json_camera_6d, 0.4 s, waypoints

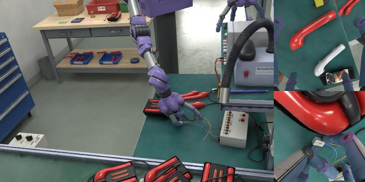R 223 162 1398, 44 80 42, 87 -26 -42, 55, tips 0 35 122, 26 1 179, 0 110 179, -12 -1 178. L 510 -322 1326, 13 84 53, -99 15 2, 195, tips 0 110 179, 110 0 179, 0 -110 179, -110 0 179. Camera 926, -13 -84 -53
{"right": {"position": [0.223, 0.162, 1.398], "rotation": [0.231, -0.547, 0.805, 0.868, -0.257, -0.424], "gripper": 0.055, "thumb": [0.000, 0.035, 0.122], "index": [0.026, 0.001, 0.179], "middle": [0.000, 0.110, 0.179], "ring": [-0.012, -0.001, 0.178]}, "left": {"position": [0.510, -0.322, 1.326], "rotation": [0.062, 0.528, -0.847, -0.989, 0.147, 0.019], "gripper": 0.195, "thumb": [0.000, 0.110, 0.179], "index": [0.110, 0.000, 0.179], "middle": [0.000, -0.110, 0.179], "ring": [-0.110, 0.000, 0.179]}}

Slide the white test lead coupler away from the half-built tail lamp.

{"right": {"position": [0.229, 0.163, 1.387], "rotation": [0.430, -0.533, 0.728, 0.781, -0.185, -0.597], "gripper": 0.055, "thumb": [0.000, 0.035, 0.121], "index": [0.024, 0.000, 0.179], "middle": [0.000, 0.110, 0.179], "ring": [-0.002, 0.001, 0.173]}, "left": {"position": [0.510, -0.322, 1.326], "rotation": [0.062, 0.528, -0.847, -0.989, 0.147, 0.019], "gripper": 0.195, "thumb": [0.000, 0.110, 0.179], "index": [0.110, 0.000, 0.179], "middle": [0.000, -0.110, 0.179], "ring": [-0.110, 0.000, 0.179]}}
